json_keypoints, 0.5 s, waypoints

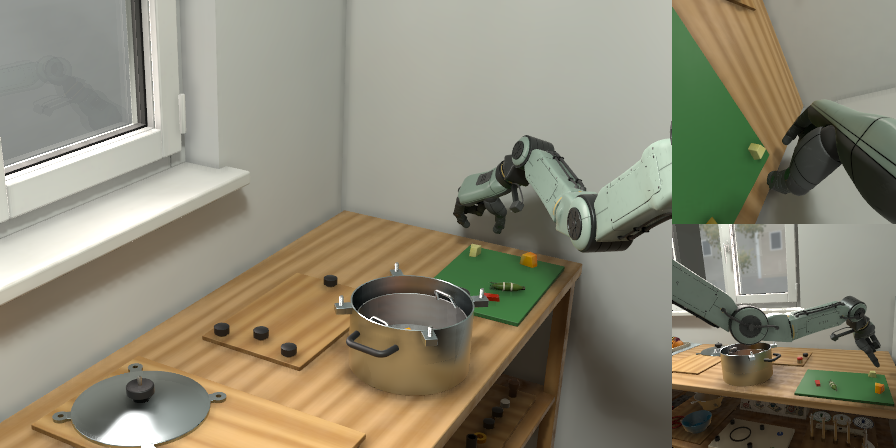R 777 -408 866, 18 -45 -87, 92 38 -1, 34, tips 19 19 149, 19 92 150, 8 52 89, -13 48 80. Base. Camera -448 1210 1662, 67 -64 -37, -68 -73 2
{"arm": {"points": [755.4, -353.9, 970.7, 752.4, -418.3, 866.0, 802.0, -397.6, 865.7], "thumb": [19.3, 19.4, 148.7], "index": [19.3, 92.2, 150.3], "middle": [8.1, 52.2, 89.5], "ring": [-13.4, 48.4, 79.6]}, "base": [0.0, 0.0, 0.000]}

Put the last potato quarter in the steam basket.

{"arm": {"points": [759.3, -360.1, 960.2, 757.0, -425.1, 855.8, 806.7, -404.4, 855.7], "thumb": [19.3, 19.1, 148.7], "middle": [8.1, 52.2, 89.7], "ring": [-13.4, 48.4, 79.7]}, "base": [0.1, 0.0, 0.000]}
